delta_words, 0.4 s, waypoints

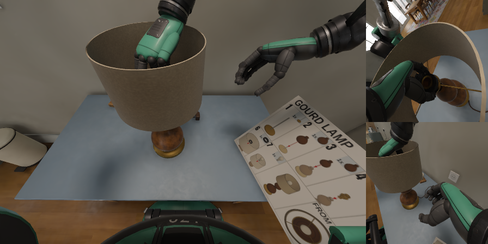R 177 203 276, -47 81 -34, -57 1 82, 47, tips 15 16 124, 21 78 125, 4 78 125, -13 78 122, -27 80 110. L -67 197 279, 0 100 0, 62 0 78, 50, tips 16 -15 125, 24 -80 125, 6 -79 125, -10 -43 56, -22 -42 51. Base. Head 0 45. Camera 550, 0 80 60, 100 0 0

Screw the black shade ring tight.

R left 1 tipaway 0 open 1t500500500r500500500l500500499 L right 0 ccw 19 open 6t500504500i501496500m500496500r500500500l500500500 B500501500
